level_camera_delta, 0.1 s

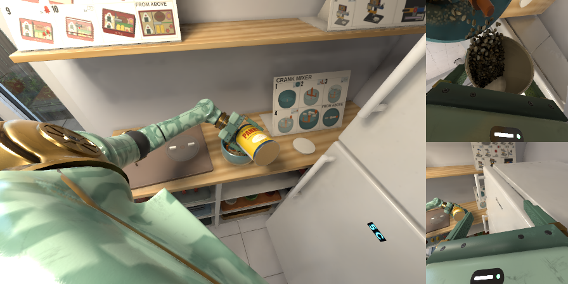R 447 35 -23, 18 29 94, 96 -25 -10, 110. L 151 472 423, 84 39 -38, 53 -73 43, 99. Base. Head 40 49. Camera 646, 0 75 66, 100 0 0

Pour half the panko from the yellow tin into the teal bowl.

R500500500 L500500500500500500491 B500500500
